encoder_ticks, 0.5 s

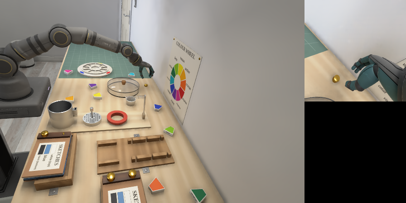R joints -8 55 -1 53 -4 24 8, 734 88 878, 19 2 -98, 98 4 19, 33, tips 13 16 105, 20 62 105, 5 63 106. Torso joints 467. Base. Camera 437 -879 1350, 29 79 -54, 95 -27 13
1961,2679,2033,2649,1997,2322,2142,33,13,16,105,20,62,105,5,63,106,467,0,0,2048

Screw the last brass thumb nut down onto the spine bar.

1960,2720,2034,2613,1999,2316,2144,33,13,16,105,20,62,106,5,63,106,467,0,0,2048
